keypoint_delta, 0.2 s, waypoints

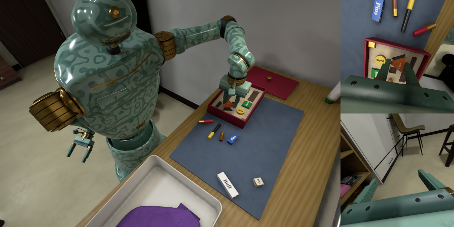R -639 870 471, -33 28 -90, -93 4 36, 110. L 218 548 532, 0 100 0, -78 0 62, 37. Base. Camera 1367, -7 74 66, 100 9 0

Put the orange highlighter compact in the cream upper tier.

L500511500505500498495501505 B500500500
